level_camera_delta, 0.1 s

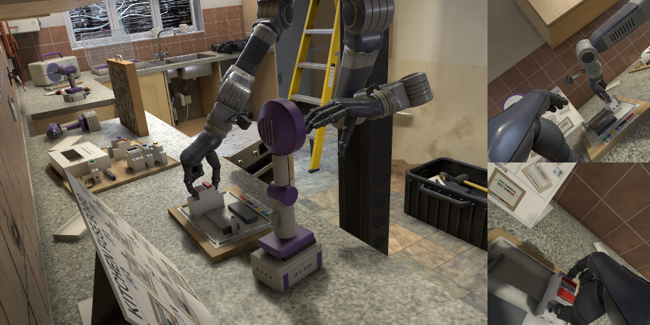R -144 412 886, -2 100 0, -88 -2 -47, 25, tips 16 18 124, 18 70 126, 6 45 62, -10 43 56, -22 42 51. L 151 312 873, -63 76 -15, 74 64 18, 96, tips 15 12 123, 21 -106 124, 4 -106 125, -13 -107 122, -28 -104 102. Base. Camera 1402, -4 37 93, 99 10 0

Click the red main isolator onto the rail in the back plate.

R500500500500500500487t499499500i500500500m500500500r500499500l501500500 L500500500500500500500 B500500500
